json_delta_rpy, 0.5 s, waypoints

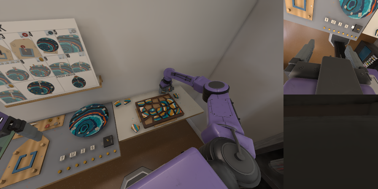R 602 -482 19, 12 1 -99, 6 -100 0, 59. L 373 276 312, 0 0 -100, 0 -100 0, 94. Base. Camera 123 -35 630, 62 -30 -72, -43 -90 0

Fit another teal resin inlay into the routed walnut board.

{"right": {"position": {"x": 0.1, "y": -0.1, "z": 10.3}, "grip": 0.42}, "left": {"position": {"x": -0.1, "y": 0.1, "z": 0.0}}}
